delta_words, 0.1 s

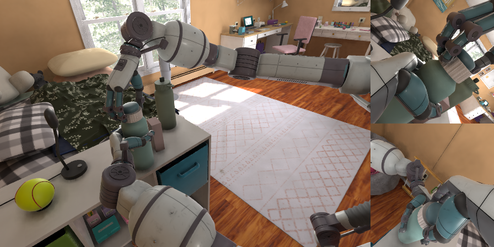R -192 305 542, 1 100 0, -51 1 -86, 60, tips 21 18 153, 30 100 154, 5 98 154. L -180 403 563, 49 16 85, 87 0 -50, 58, tips 22 -19 152, 30 -98 153, 6 -97 154. Camera 540, -3 56 83, 100 6 0

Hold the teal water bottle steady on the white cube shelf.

R down 4 near 1 cw 22 close 15t504533493i499476496m500489498 L right 0 tipaway 0 close 15t502470495i500520498m500513497
